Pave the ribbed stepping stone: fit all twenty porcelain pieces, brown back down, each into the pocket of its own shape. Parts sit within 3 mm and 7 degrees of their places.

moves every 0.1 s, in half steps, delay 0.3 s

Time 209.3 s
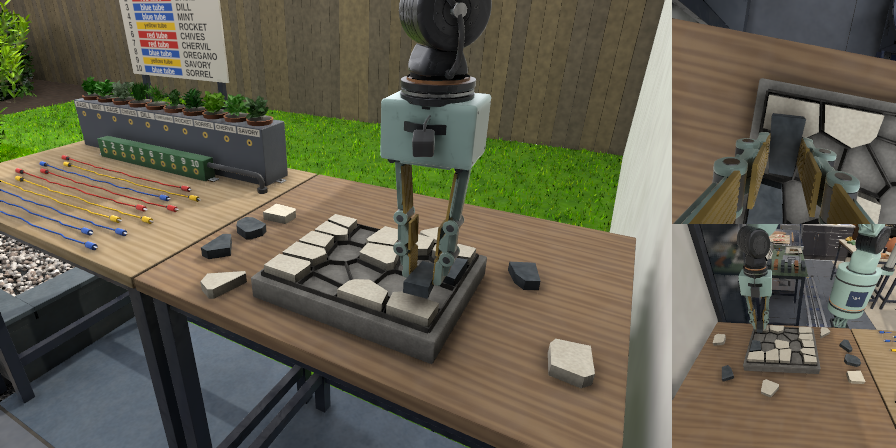C527 R530586399501600500420501560033e455410387

R441500516500576503500
R442502518500574503500
R442504518500574503500
R441506516500574503500
R441508516500574503500
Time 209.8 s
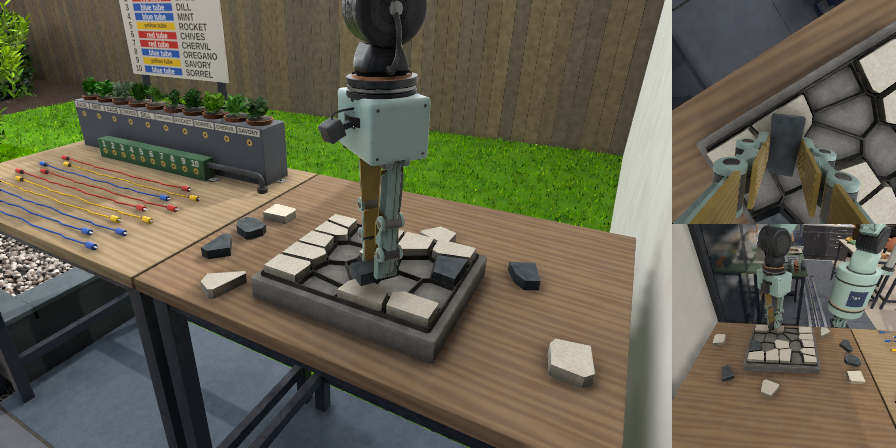C527 R514586403501600500480501598033e449403391

R443508516502572501500
R450508514502564501500
R462508508502548504500
R477508507502530504500
R490506502500512503500
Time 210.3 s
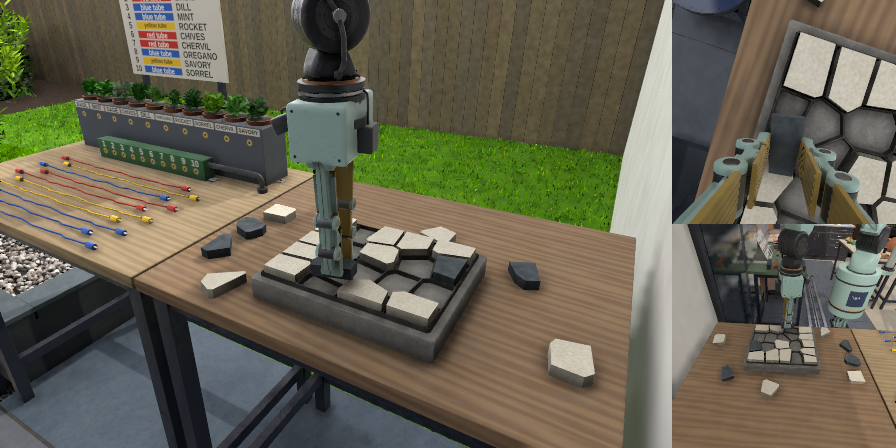C527 R498588408502600500550499586033e444399395

hold
hold
R501512498
R501526498500502500500
R503528500
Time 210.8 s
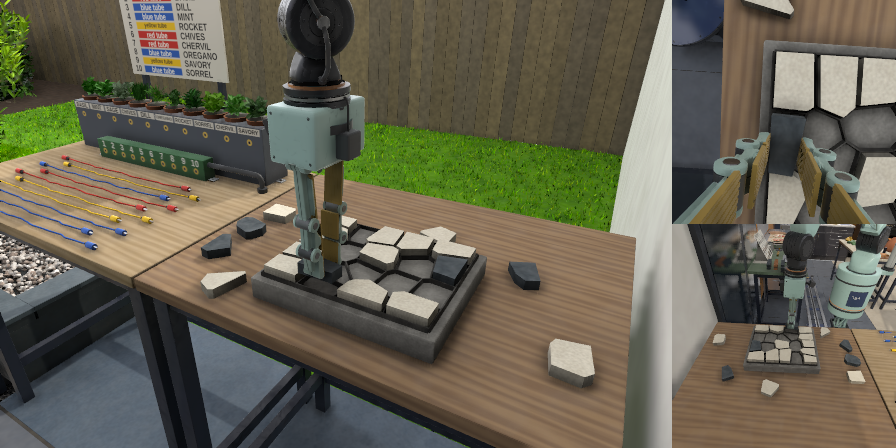C527 R496590409500600500558500582033e444400396

R502520501
R500512500
R500510500500500500510
R498502499500500500508
R500500500
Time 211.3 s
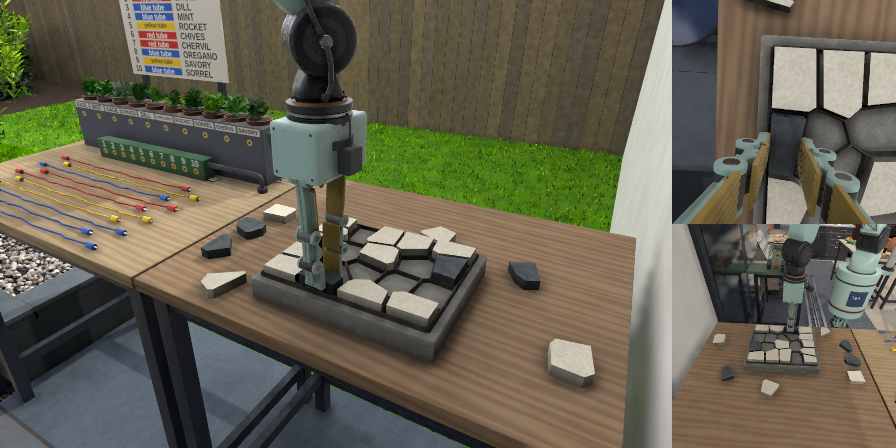C527 R496596408500600500558500581033e448404397

hold
hold
hold
hold
hold
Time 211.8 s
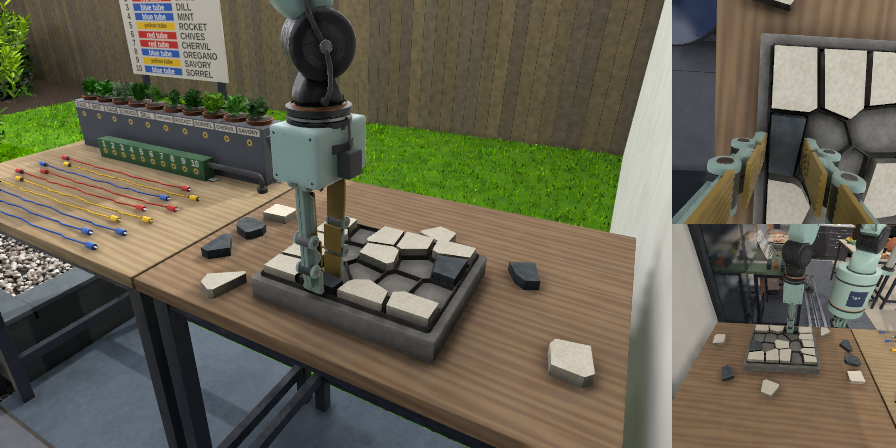C527 R496596408500600500558500581041e448404397

hold
R499482502
R493466505500498500538
R469468529500486500500
R443486554500476500500
R422498574500468500500
R412504580500464500500
